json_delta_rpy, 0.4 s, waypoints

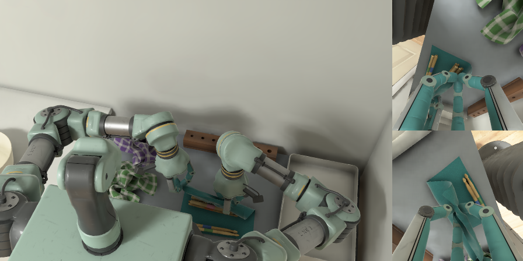R 393 -168 69, -7 0 -100, -51 86 4, 1, tips 0 -10 143, 7 4 143, -7 4 143. L 411 -24 96, 0 -19 -98, 49 86 -17, 0, tips 0 9 143, 8 -3 143, -6 -2 143. Camera -302 -239 1205, 63 15 -76, 24 -97 0

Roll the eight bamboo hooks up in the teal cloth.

{"right": {"position": {"x": 31.2, "y": -2.0, "z": 2.2}, "rotation": {"roll": -0.1, "pitch": 0.5, "yaw": 0.0}, "grip": 0.11, "thumb": {"thumb_x": 0.0, "thumb_y": 18.6, "thumb_z": -11.6}, "index": {"index_x": -23.5, "index_y": -13.6, "index_z": -18.8}, "middle": {"middle_x": 24.0, "middle_y": -12.9, "middle_z": -19.1}}, "left": {"position": {"x": 34.8, "y": -0.2, "z": -2.1}, "rotation": {"roll": 0.0, "pitch": -0.7, "yaw": 0.0}, "grip": 0.11, "thumb": {"thumb_x": 0.0, "thumb_y": -17.8, "thumb_z": -11.2}, "index": {"index_x": -24.0, "index_y": 12.6, "index_z": -18.5}, "middle": {"middle_x": 23.8, "middle_y": 12.6, "middle_z": -19.4}}}
